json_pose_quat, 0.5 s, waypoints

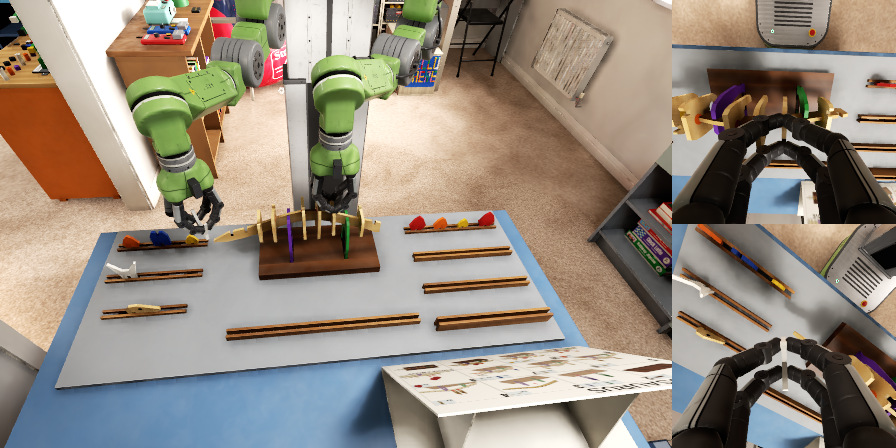R 471 -318 162, 1 -1 -100, -59 81 -1, 0, tips 18 -8 146, 18 8 146, -18 8 145, -18 -7 146. L 456 -43 184, 0 0 -100, -1 100 0, 0, tips 18 3 145, 18 -6 146, -18 -5 146, -18 5 146. Base. Camera 987 -115 698, -67 10 -74, 11 99 4
{"right": {"position": [0.471, -0.318, 0.162], "rotation": [0.003, -0.308, 0.951, -0.005], "gripper": 0.000, "thumb": [0.018, -0.008, 0.146], "index": [0.018, 0.008, 0.146], "middle": [-0.018, 0.008, 0.145], "ring": [-0.018, -0.007, 0.146]}, "left": {"position": [0.456, -0.043, 0.184], "rotation": [0.000, -0.004, 1.000, 0.000], "gripper": 0.000, "thumb": [0.018, 0.003, 0.145], "index": [0.018, -0.006, 0.146], "middle": [-0.018, -0.005, 0.146], "ring": [-0.018, 0.005, 0.146]}, "base": [0.000, 0.000, 0.000]}

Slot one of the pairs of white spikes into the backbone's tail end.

{"right": {"position": [0.463, -0.285, 0.177], "rotation": [0.003, -0.124, 0.992, 0.000], "thumb": [0.018, 0.018, 0.130], "index": [0.018, -0.029, 0.120], "middle": [-0.018, -0.026, 0.122], "ring": [-0.018, 0.028, 0.121]}, "left": {"position": [0.456, -0.043, 0.181], "rotation": [-0.001, -0.004, 1.000, 0.000], "thumb": [0.018, -0.022, 0.129], "index": [0.018, 0.031, 0.120], "middle": [-0.018, 0.033, 0.119], "ring": [-0.018, -0.033, 0.119]}}
